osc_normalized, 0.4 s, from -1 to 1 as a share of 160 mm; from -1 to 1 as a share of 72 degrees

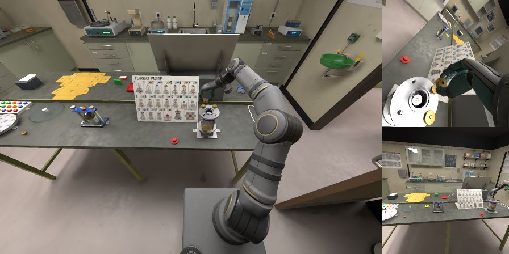R 571 77 257, 2 5 -100, 34 94 5, 21, tips 12 23 104, 20 56 105, 5 57 105. Base. Head 0 50. Camera 16 157 687, 64 0 -77, 0 -100 0

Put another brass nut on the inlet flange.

[0.003, 0.001, -0.002, 0.000, 0.000, 0.000, 0.86, 0.001, 0.020, -0.008, -0.002, -0.019, -0.001, 0.000, -0.013, -0.007, -0.005, -0.133, 0.000, 0.000, 0.000]
